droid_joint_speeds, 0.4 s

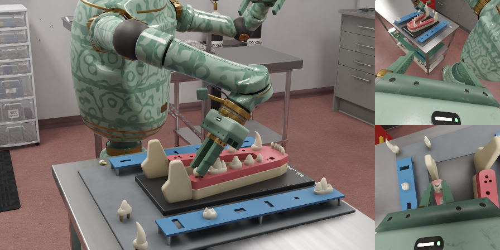R joints 113 57 -125 66 -142 127 99, 453 -587 91, -43 -42 -80, -67 74 -2, 21. L joints 77 38 -27 102 -99 118 -77, 433 133 342, -18 -82 -54, -96 26 -8, 110. Torso joints 289. Base. Camera 736 -1560 531, -29 90 -32, 95 31 1

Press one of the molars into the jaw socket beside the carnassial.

[-0.09, -0.02, 0.04, -0.05, 0.03, -0.07, 0.04, 1.00, 0.01, -0.01, -0.01, -0.01, 0.00, 0.00, 0.00, 0.00, 0.000, 0.000, 0.000, 0.000]
